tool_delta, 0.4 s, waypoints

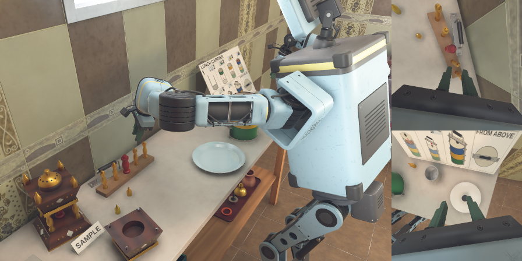R 427 672 1691, -36 93 -3, 13 8 99, 46. L -223 665 1056, -33 93 14, -40 -27 87, 24. Base. Camera 846, 0 52 85, 100 0 0

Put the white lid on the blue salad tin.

R460522570482499523500 L500500500
